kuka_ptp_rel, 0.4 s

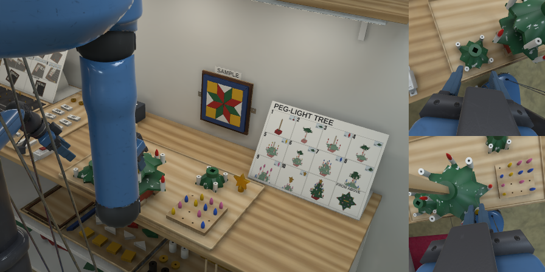R joints -32 -16 120 -16 -86 41, 385 -95 186, 40 -7 -91, -18 -98 0, 12. L joints 16 -19 109 31 -71 -61, 408 196 140, 45 -38 -81, -64 -77 0, 62. Torso joints 845. Base. Camera -604 -678 989, 80 30 -52, 37 -93 4

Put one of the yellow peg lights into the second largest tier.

R: PTP_REL {A1 -0.13, A2 -0.26, A3 -1.68, A4 -0.09, A5 1.84, A6 0.67}
R: GRIP(0.2)
